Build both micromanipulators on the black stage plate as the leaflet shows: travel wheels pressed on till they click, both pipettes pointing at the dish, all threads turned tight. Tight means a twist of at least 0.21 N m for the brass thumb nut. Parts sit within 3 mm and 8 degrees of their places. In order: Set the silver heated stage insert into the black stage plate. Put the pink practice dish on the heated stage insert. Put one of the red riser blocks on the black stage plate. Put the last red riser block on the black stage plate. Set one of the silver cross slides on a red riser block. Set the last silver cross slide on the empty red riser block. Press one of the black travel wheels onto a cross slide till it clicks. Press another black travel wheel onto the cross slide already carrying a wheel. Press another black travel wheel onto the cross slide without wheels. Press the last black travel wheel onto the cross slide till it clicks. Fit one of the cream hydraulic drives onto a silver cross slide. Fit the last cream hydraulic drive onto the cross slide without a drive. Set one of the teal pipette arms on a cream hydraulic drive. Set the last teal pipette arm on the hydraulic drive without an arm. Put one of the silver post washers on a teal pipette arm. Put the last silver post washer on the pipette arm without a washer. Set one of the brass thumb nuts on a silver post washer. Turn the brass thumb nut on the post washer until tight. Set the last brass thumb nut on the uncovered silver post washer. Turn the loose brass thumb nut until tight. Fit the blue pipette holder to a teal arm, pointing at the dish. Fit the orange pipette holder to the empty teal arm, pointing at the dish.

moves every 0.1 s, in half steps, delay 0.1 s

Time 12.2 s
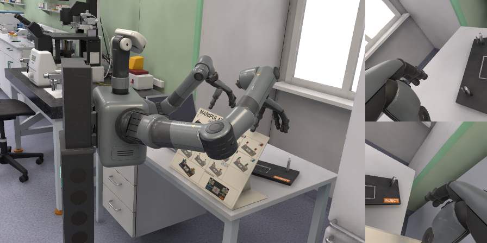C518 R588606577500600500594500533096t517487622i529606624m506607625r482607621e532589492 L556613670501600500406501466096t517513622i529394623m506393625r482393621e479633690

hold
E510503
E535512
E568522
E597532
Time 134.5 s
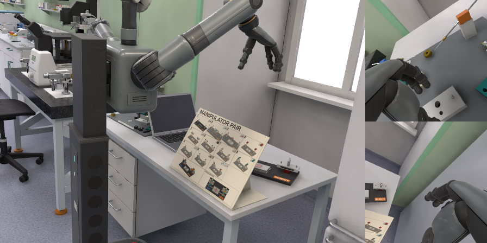C518 R566545552500600501596500529096t517487622i529606623m506607625r482607621e483546503 L453665775500600500443500418057t517489624i527417625m506416625r487460566e398542733

L502536499t500498500i500503500m500503500
L500530500t500492500i499509500m500509500
L499520498t500488500i499512500m500512500
L499510498t500490499i500504500m500504499r500500499
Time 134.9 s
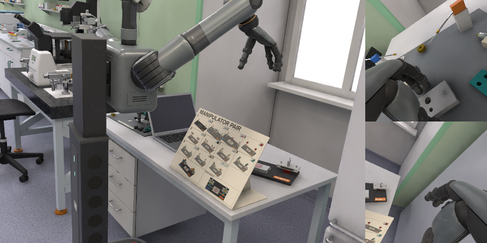C518 R566544552500600500596500529096t517487622i529606623m506607625r482607621e483546503 L454671775500600500443500418046t517485624i526423625m506422625r487460566e398548734

Lt502477494i499510498m500509496r500500497
Lt504463488i499517496m500516494
Lt504462486i498520495m500519494r500500497
Lt504462486i498522495m500521494r500500497
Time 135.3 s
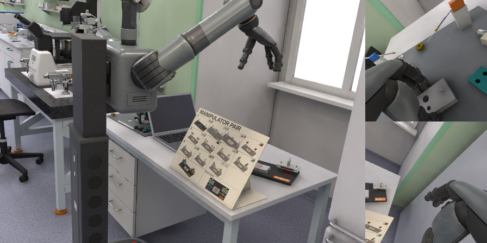C518 R566545552500600501596500529096t517487622i529606623m506607625r482607621e483546503 L453671774500600500443500418038t517479623i526425624m506425624r487460563e398548734

Lt504464487i498521495m500520494r500500497
L502498504t503469490i499518496m500517495r500500497
L507486510t503473492i499515497m500514496r500500497
L516472523t503477494i499512498m500512497
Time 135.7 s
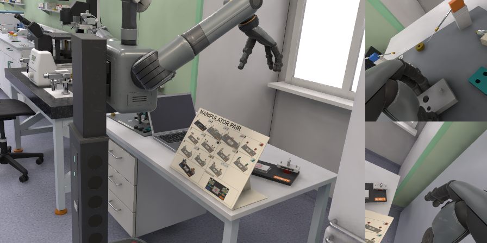C518 R566544552500600500596500529096t517487622i529606623m506607625r482607621e483546503 L454670775500600500443500418038t516480623i526425625m506425624r487459559e398547734

L530454545t502480495i499511498m500510497r500499498
L544440563t502482496i499510498m500509498
L554438569t502484497r500499499
L554440569t502483496r500499499
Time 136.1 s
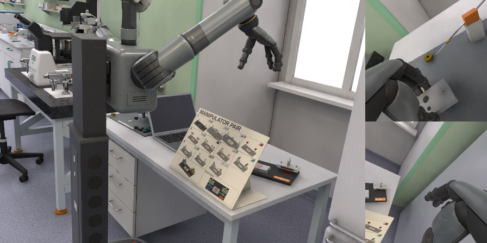C518 R566544552500600500596500529096t517487622i529606623m506607625r482607621e483546503 L461661786500600500443500418039t517480623i526425625m506425625r487459558e400545734

L555444566t502480495i499511498m500510497r500499499
L555446564t502477495i499512498m500511497
L557446563t502475494i499513498m500512497
L564438568t503474493i499514497m500513496e533512517
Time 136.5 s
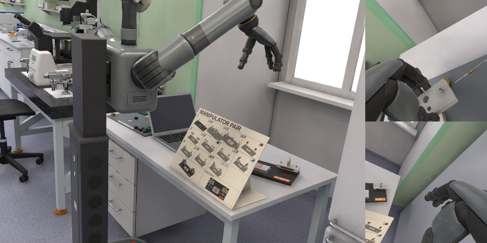C518 R566544552500600500596500529096t517487622i529606623m506607625r482607621e483546503 L473649800501600499443500418039t517480623i526426625m506425624r486457557e403547736

L576432569e547514521
L583426565t503475493i499513497m500512496
L582426554501504502500
L577422528501522502500t503476494
